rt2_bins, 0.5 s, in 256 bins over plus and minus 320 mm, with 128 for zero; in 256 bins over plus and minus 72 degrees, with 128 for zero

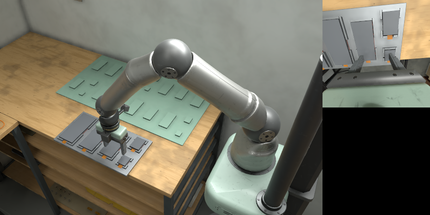R 524 154 60, 0 0 -100, -100 0 0, 75. Base. Camera -19 728 990, 36 -63 -69, -87 -49 -1

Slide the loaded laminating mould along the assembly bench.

0 140 125 129 128 128 127 72 128 128 128
